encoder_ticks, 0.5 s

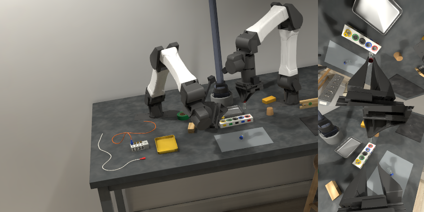R joints 27 38 82 80 39 52, 296 -4 110, -55 59 -60, 62 76 18, 32. L joints 49 -5 113 68 93 82, 204 86 100, 8 0 -100, -54 84 -4, 12. Camera 2055 -21 923, -91 -12 -40, -7 99 -14
2360,2475,2977,2963,2496,2639,32,2601,1996,3338,2825,3110,2975,12

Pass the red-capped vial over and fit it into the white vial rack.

2360,2475,2977,2963,2496,2639,32,2585,2020,3367,2803,3086,2965,8
